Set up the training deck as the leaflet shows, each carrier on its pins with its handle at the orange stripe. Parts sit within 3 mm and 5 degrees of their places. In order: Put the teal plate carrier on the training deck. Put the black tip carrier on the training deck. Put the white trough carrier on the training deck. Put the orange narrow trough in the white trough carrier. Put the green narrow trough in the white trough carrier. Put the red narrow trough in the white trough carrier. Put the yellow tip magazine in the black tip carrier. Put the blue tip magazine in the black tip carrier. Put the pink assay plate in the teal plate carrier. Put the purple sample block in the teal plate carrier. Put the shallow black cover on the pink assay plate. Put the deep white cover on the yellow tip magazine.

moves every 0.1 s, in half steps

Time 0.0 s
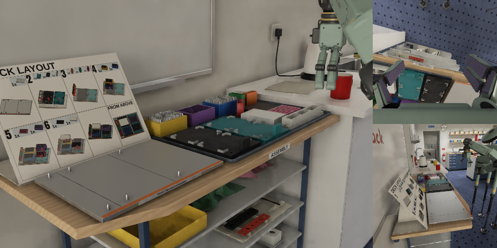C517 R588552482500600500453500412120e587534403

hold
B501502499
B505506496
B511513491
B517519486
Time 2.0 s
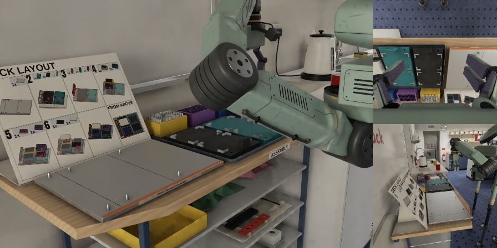C517 R538552491500600500431500427120e517534414

hold
hold
hold
hold
hold
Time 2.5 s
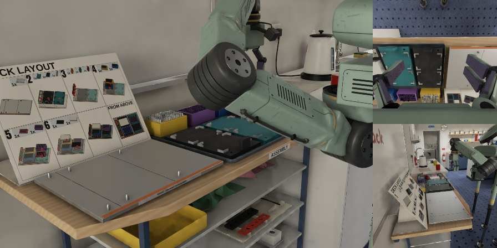C517 R538552491500600500431500427120e516534414

R505496509
R515490518500498500460
R527490534500486500460
R535492547500470500460
R538494551500452500460e521448533
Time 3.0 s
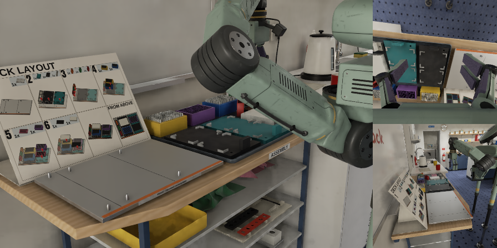C517 R543550497500600500439500420110e518527419

R535496547500440500460e506468544
R532498542502436500460e489492550
R530500540502434500460e482502555
R528500538502434500460e484504557
R528500536502434500460e493496548
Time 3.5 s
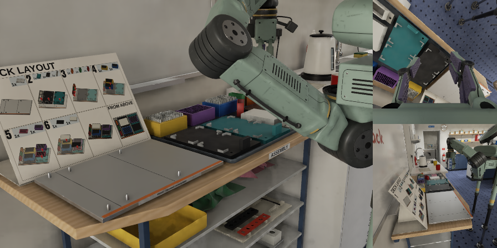C517 R552550509500600500493500400065e517523433

R528502536502434500465e496494545
R528504538500434500500e493500551
R530514540500434500500e489510560
R530524542502436500500e485516561
R535544545502438500500e481526565
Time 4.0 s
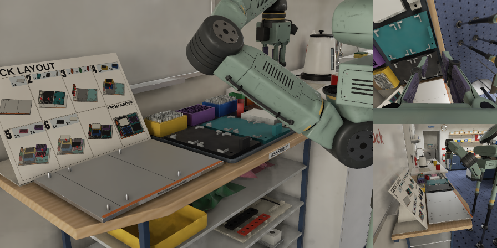C517 R561554520500600500557500418030e515524448

R535564547500444500500e480536570
R532582542500464500500e484534555
R527590534502484500500
R519588521
R510580513e481542521
